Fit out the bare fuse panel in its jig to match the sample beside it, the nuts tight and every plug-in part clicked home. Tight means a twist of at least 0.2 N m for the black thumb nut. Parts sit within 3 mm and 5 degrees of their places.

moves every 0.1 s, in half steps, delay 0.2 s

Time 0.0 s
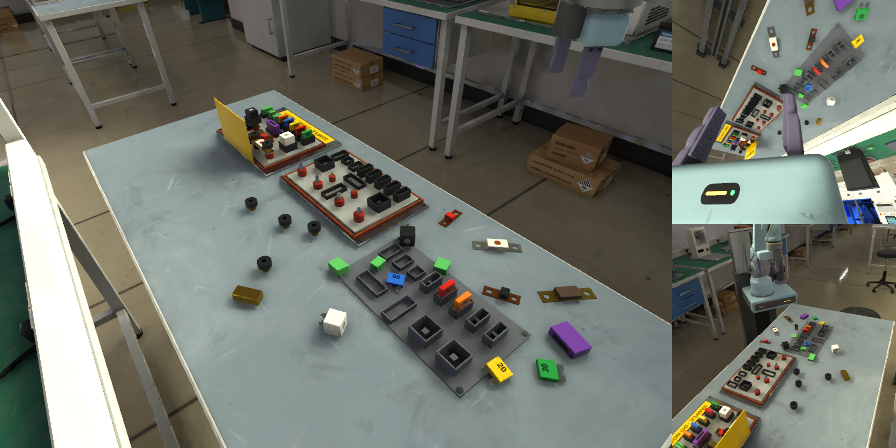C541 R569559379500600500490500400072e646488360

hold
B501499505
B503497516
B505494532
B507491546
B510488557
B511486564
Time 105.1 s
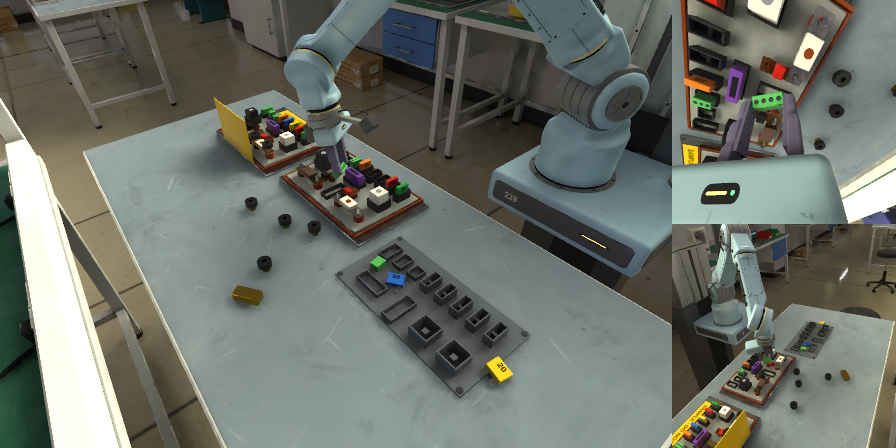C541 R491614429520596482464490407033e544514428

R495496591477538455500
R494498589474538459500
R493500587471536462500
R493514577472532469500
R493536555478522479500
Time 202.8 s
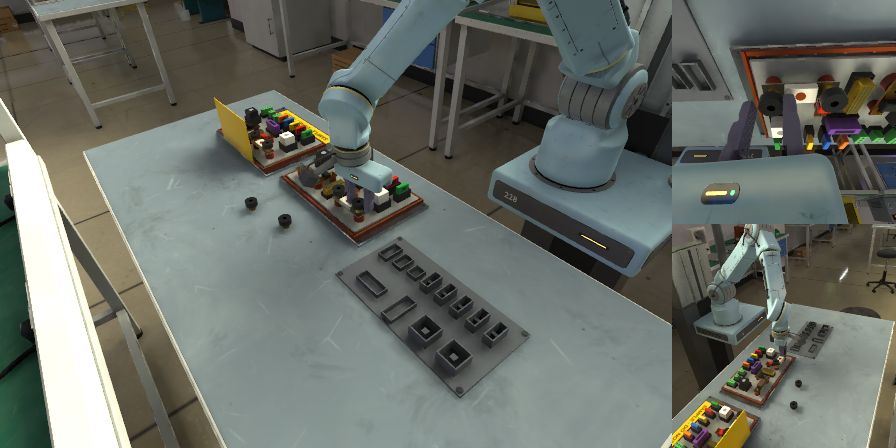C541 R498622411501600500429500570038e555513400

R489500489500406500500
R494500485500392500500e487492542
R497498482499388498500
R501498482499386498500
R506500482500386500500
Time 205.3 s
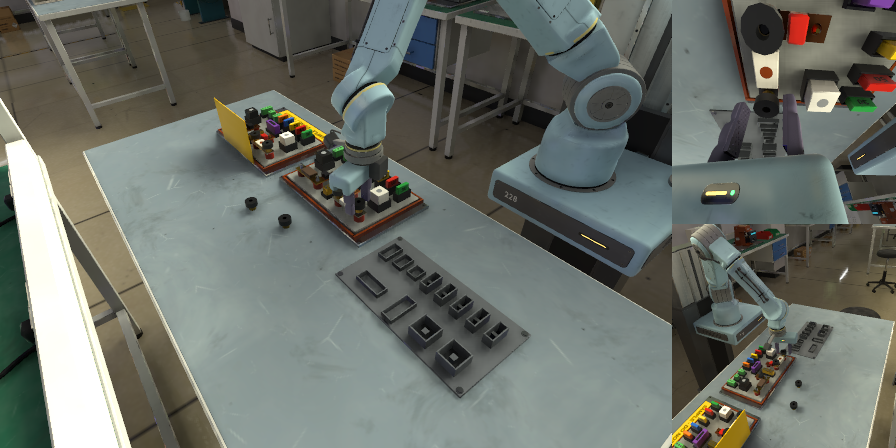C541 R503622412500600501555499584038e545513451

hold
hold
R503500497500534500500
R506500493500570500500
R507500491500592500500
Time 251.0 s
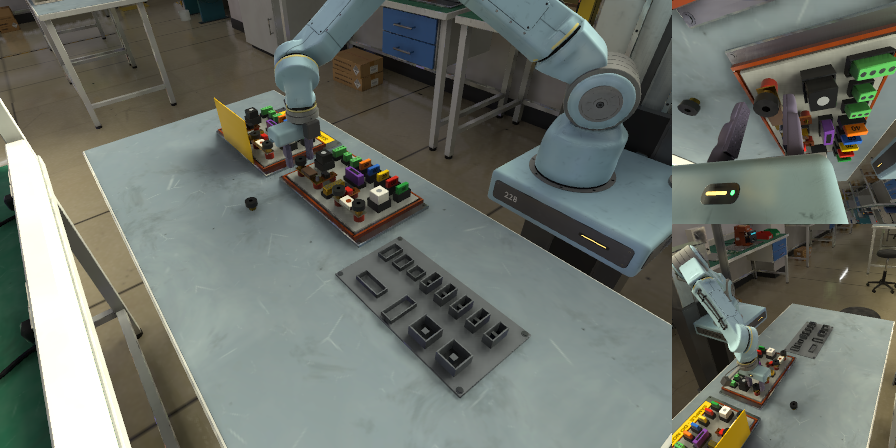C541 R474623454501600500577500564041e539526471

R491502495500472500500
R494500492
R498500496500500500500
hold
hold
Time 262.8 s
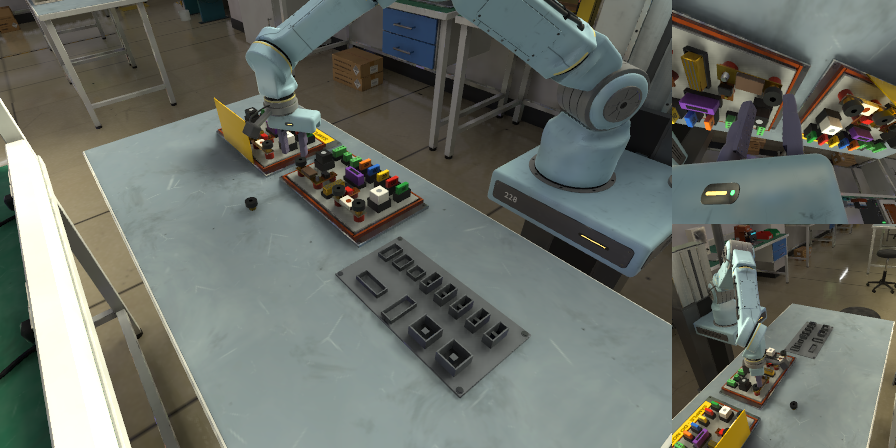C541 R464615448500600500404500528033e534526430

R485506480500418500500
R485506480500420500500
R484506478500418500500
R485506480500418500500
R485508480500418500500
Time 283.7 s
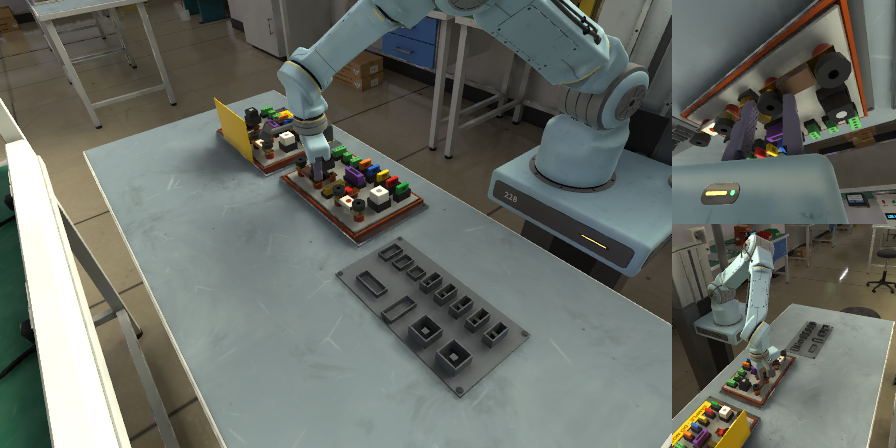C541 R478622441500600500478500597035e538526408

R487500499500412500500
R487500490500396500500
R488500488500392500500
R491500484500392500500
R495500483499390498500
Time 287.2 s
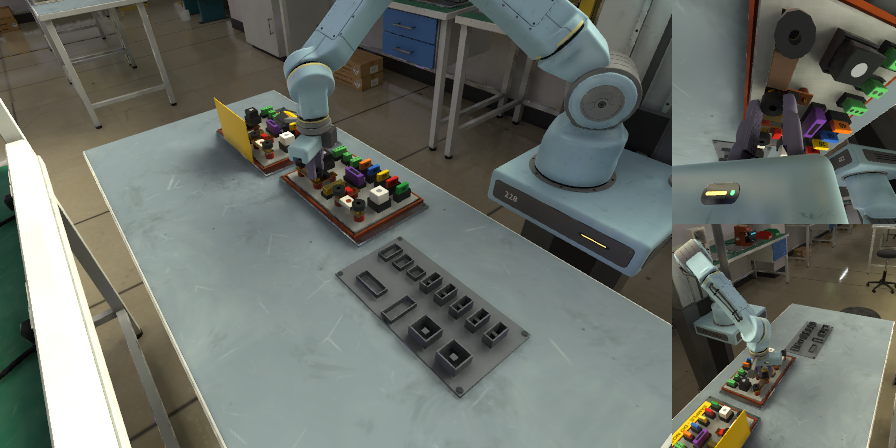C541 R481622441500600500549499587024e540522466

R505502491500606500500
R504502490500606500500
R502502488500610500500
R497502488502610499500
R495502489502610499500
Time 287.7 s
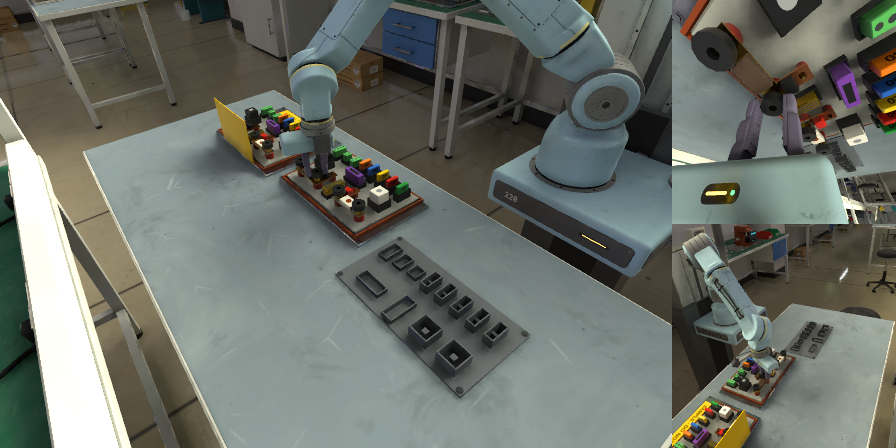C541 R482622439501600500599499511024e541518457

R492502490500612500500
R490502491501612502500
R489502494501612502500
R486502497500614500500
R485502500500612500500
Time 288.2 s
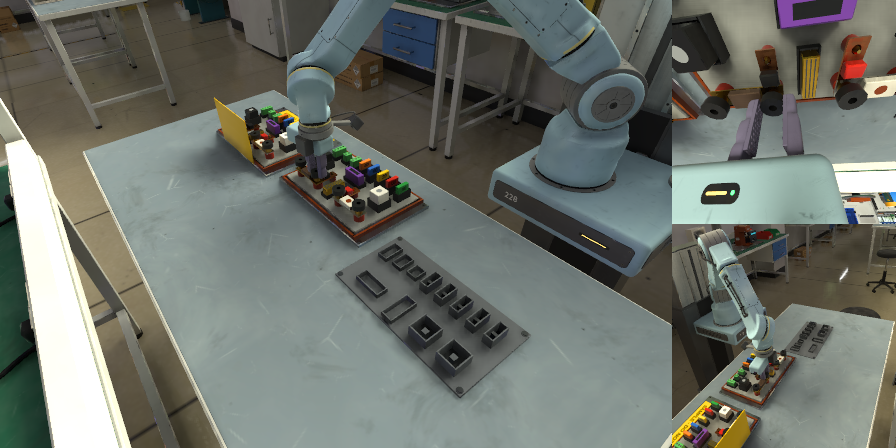C541 R481622436501600500558499419024e541516445

R486502502500610500500
R484502504500610500500e495508467
R486502508500610500500e495508467
R488502512503612501500e493510464
R490502513503612501500
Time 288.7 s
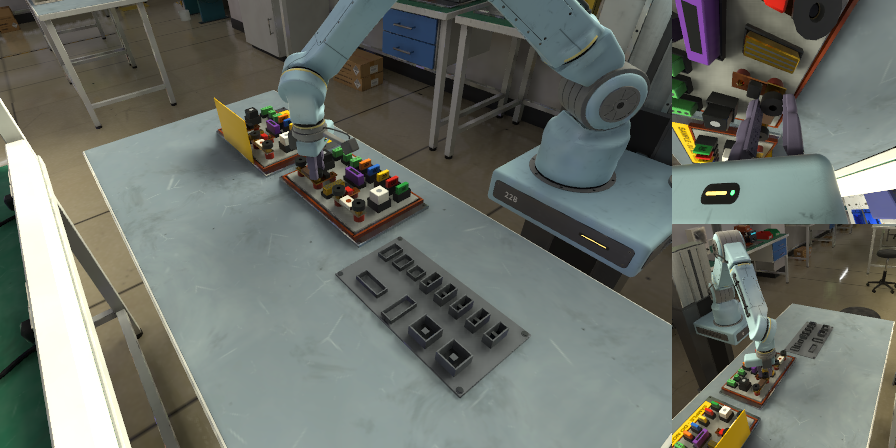C541 R478622435501600499456500410024e540518434

R493502514500612500500
R495502515500612500500
R498502516502612499500
R501502517502612499500
R504502516502612499500
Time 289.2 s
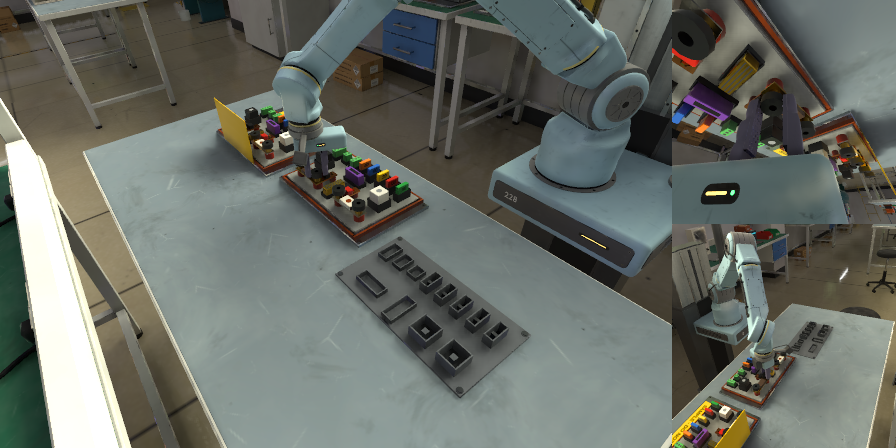C541 R476622437500600499400500496024e539520424

R506502515501602502500
R507502512501588502516
R505502511502556499500
R500502511502520499500
R493500503500474500500
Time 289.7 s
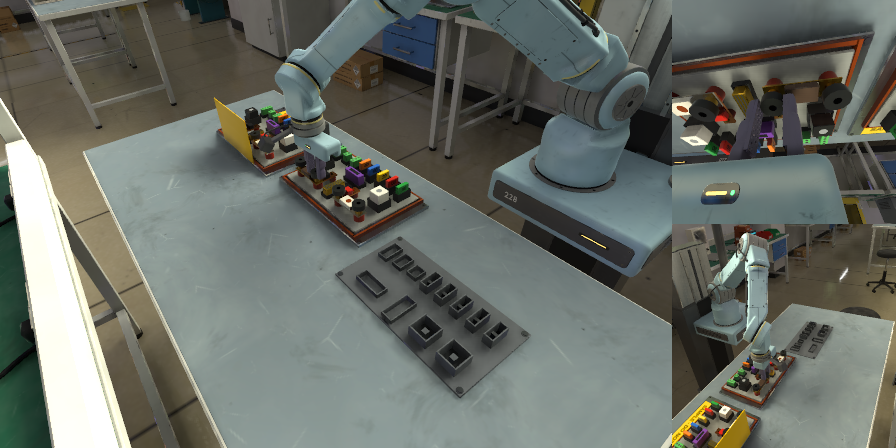C541 R477623440500600500441500581025e538524413

R488500498500438500500
R487500495500412500500
R490500487500394500500
R493500483500386500500
R497500482500384500500
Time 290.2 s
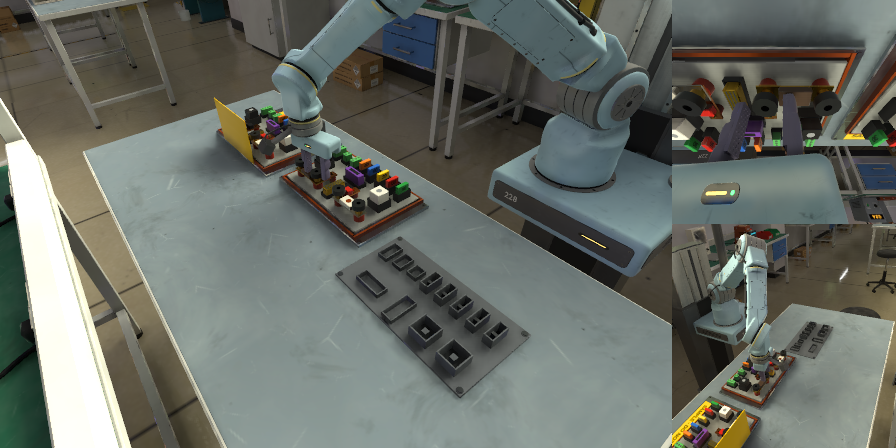C541 R475623441500600500419500559040e537523417

R500498480500386500500
R505498481500388500500
R510500483501386497500e504488542
R513500486501386497500e504488542
R515500489500386500500
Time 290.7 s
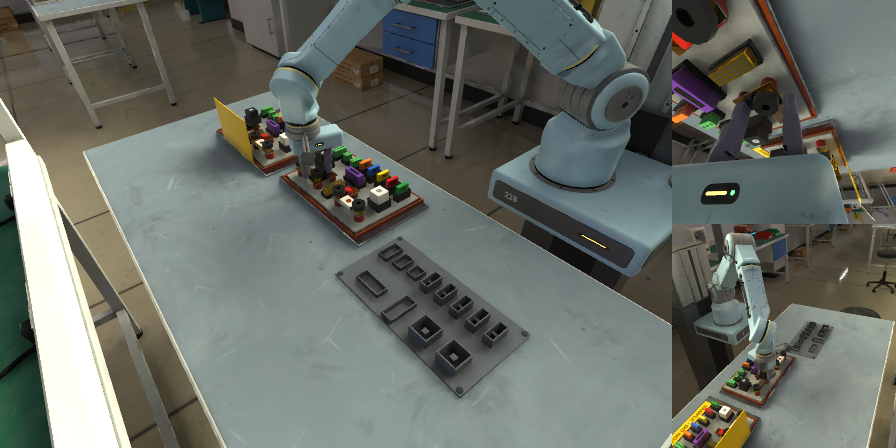C541 R475623436500600500411500455040e538520427

R517502493500388500500
R518500497500386500500
R518500501500388500500
R519500505499386498500
R516500508499386498500
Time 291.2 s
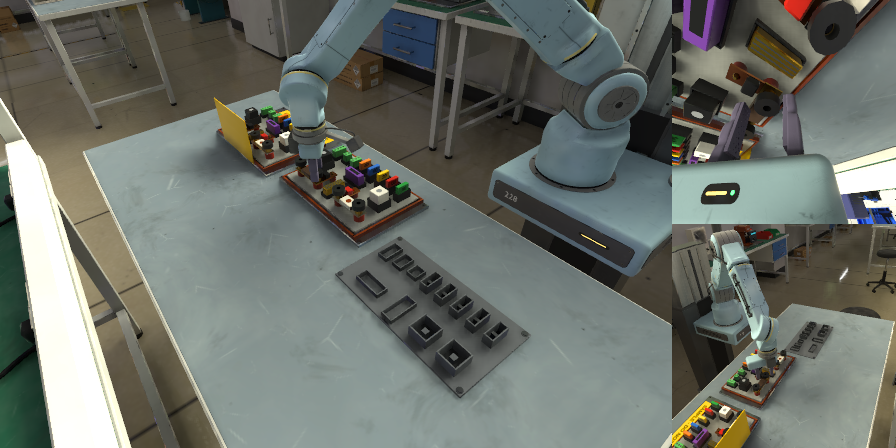C541 R479623433500600500499500400040e540517438

R514500513500386500500
R513500514500388500500
R509500516500388500500
R503502518499390498500
R500500520499392498500
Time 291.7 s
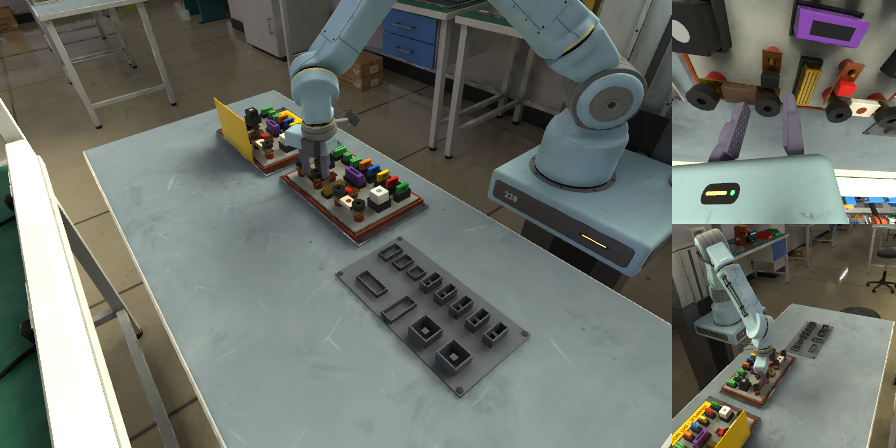C541 R483623436501600500589500454040e542516450

R496500517500396500500
R493500514500400500500
R489500511500408500500
R490500506500432500460
R492500497500470500500e495514515
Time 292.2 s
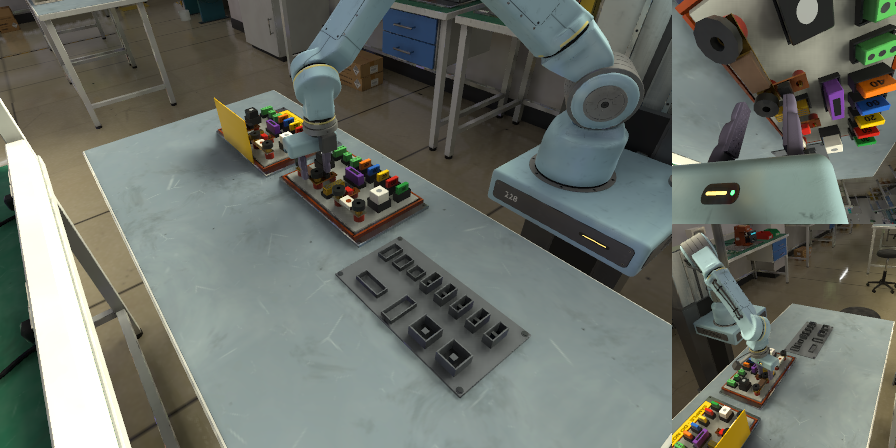C541 R483623441501600501586499551040e542519462

R493502494
R497500497
R498500501500500500500
hold
hold
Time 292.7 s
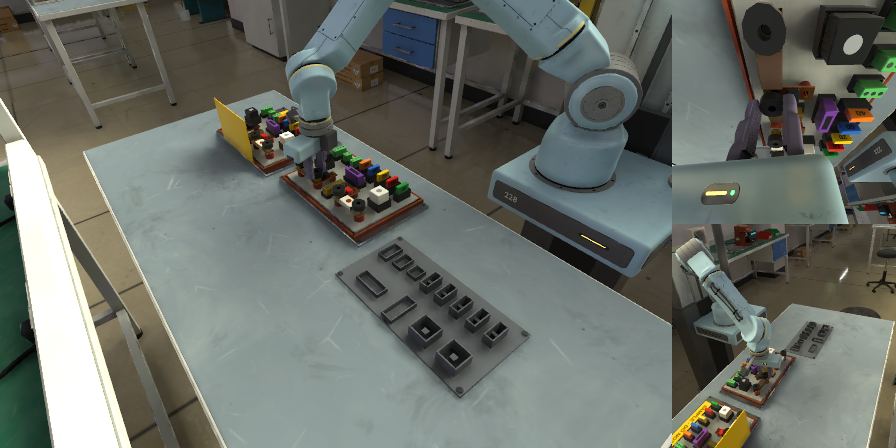C541 R481623441500600501566499575025e541522465

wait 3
R502500499500534500500
R505500496500570500500
R503500492500592500500
R502500490500602500500
R500500489501608502500
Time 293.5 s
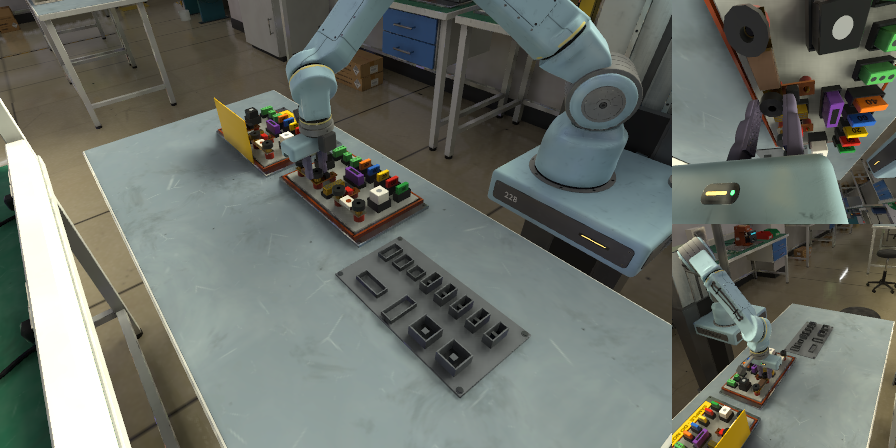C541 R482623440501600501583499556025e541521463

R498500490501612502500
R495500489501612502500
R494500490501614502500
R490500491501614502500
R489500494501614502500
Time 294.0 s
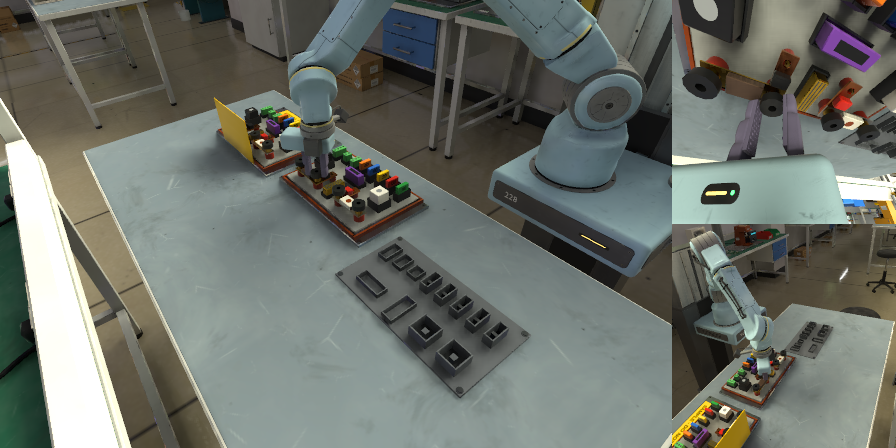C541 R482623437501600500591499458025e541517452

R486500497501612502500
R487500499502612499500
R486500502502612499500
R485500506501614502500
R486500508501614502500
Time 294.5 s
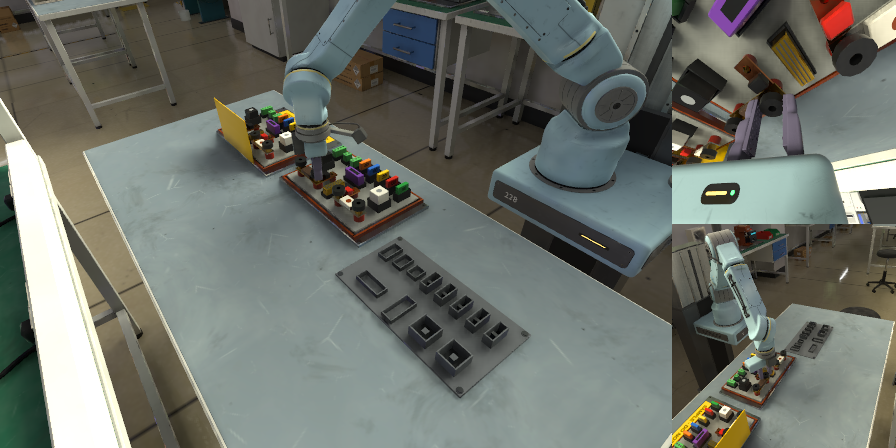C541 R480623435501600499506499400025e540517439

R488500512503612501500
R490500513502612499500e495508467
R493500514500612500500
R496500517500614500500
R498500516503610501500
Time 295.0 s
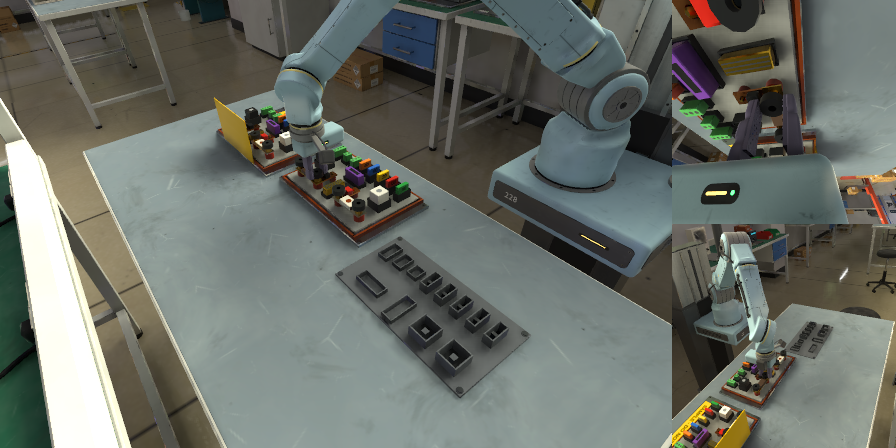C541 R477623436500600499415500447025e539519429

R501500517502612499500
R504500514501612502500
R505500511503602501500
R504500509502588499500
R503500507500554500500
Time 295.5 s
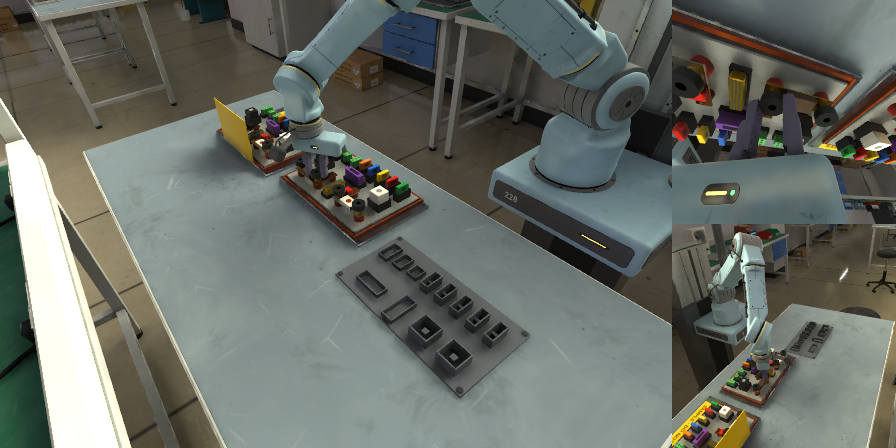C541 R477623439500600500413500549024e538522418

hold
R499500503501506502500
hold
hold
R497500503500502500512
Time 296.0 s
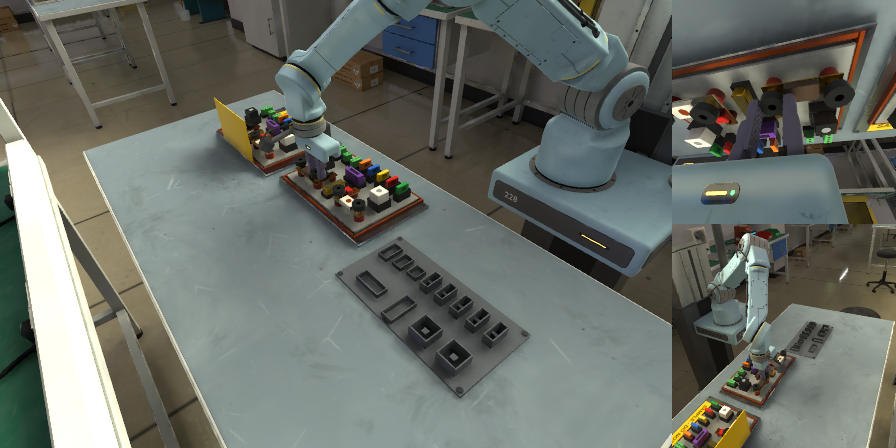C541 R478623440500600500440500580024e538524413

R495500504500500500500
R496500506
R498498505
R497488503
R498476501
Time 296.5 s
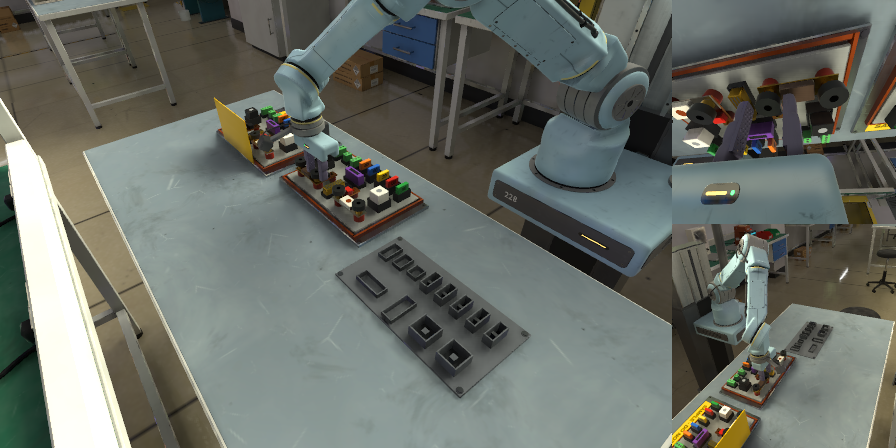C541 R477623441500600500440500580036e538524414

R500458500
R502444499500498500519
R502434499
R500430500
R500430500
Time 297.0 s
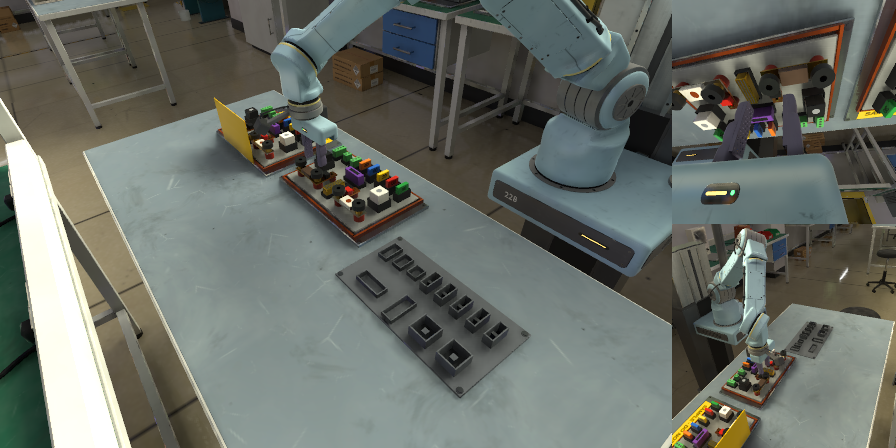C541 R477612441500600500439500580039e541520414

R500434500
R500450500
R499468498
R500484500
hold
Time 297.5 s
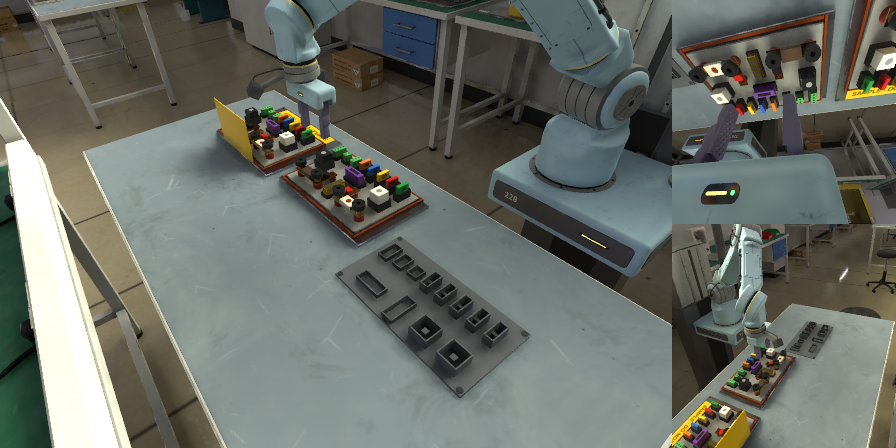C541 R477596441500600500439500580055e547513415

hold
hold
hold
hold
hold
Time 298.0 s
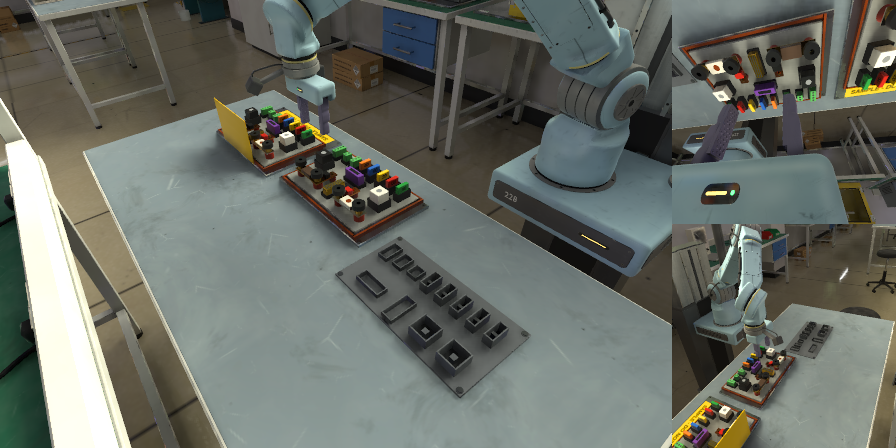C541 R477594442500600500439500580055e548512415

hold
hold
hold
hold
hold
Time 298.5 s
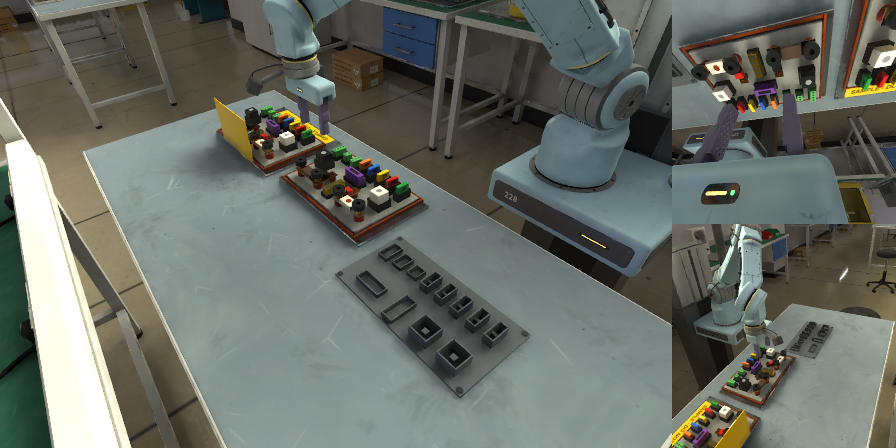C541 R477594442500600500439500580055e548512415

done
